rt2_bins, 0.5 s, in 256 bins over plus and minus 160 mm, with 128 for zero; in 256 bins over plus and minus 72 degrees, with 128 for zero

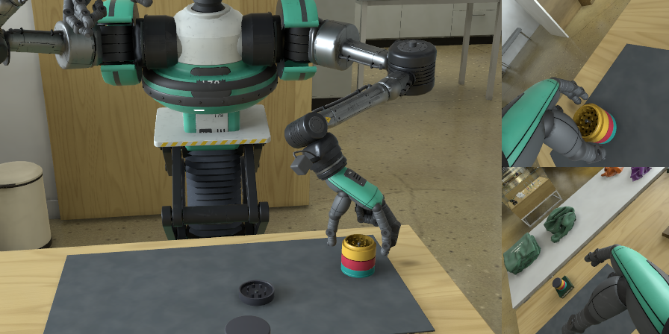R 491 -150 456, 55 65 -52, 65 -73 -22, 96, tips 15 -12 123, 24 105 124, 6 106 125, -10 40 66, -22 39 60. L 552 247 55, 1 0 -100, -40 -92 -1, 80, tips 16 1 124, 24 -94 125, 6 -94 125, -10 -41 66, -21 -39 60. Camera 1527 -17 590, -93 7 -36, 8 100 -1

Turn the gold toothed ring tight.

0 128 128 128 128 128 128 0 128 128 128 128 128 128 128 128 128 128 128 128 128 128 128 128 128 129 128 127 197 76 127 123 128 128 132 128 128 132 128 128 128 128 128 128 127
